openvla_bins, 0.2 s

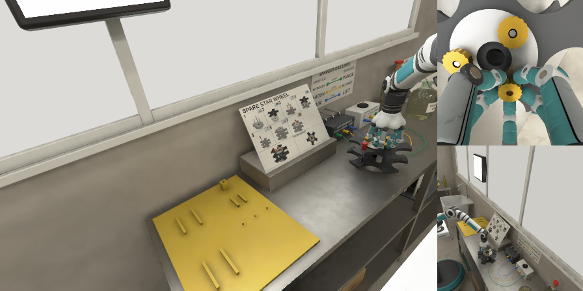R 689 -6 900, 16 86 48, -11 50 -86, 26, tips 0 -21 146, 20 -7 146, 12 17 146, -13 16 146, -20 -7 146. Base. Camera 1489, -16 -86 -48

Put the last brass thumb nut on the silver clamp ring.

128 128 129 120 87 106 43 128 127 129 128 128 128 128 129 128 127 129 128 127 127 128 128 128 128
